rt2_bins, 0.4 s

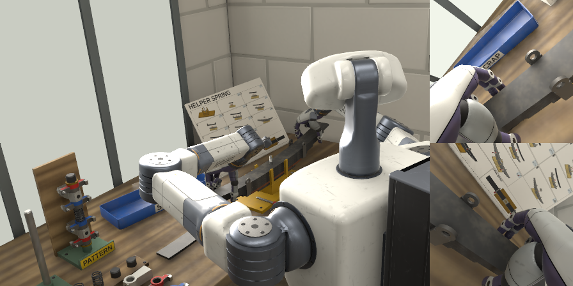R 753 -519 905, 10 -24 -97, 95 30 2, 68, tips 15 5 125, 24 88 126, 6 88 126, -10 40 66, -21 39 59. L 607 -38 903, 0 13 -99, -98 -20 -2, 68, tips 15 -5 124, 24 -88 126, 6 -88 125, -10 -40 66, -21 -39 60. Base. Camera -497 611 1598, 80 -46 -38, -53 -84 -9

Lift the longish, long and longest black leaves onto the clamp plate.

0 128 128 117 128 128 128 74 128 128 128 128 128 128 128 128 128 128 128 128 128 128 128 128 128 118 128 128 128 75 128 128 128 128 128 128 128 128 128 128 128 128 128 128 128 128 128 128
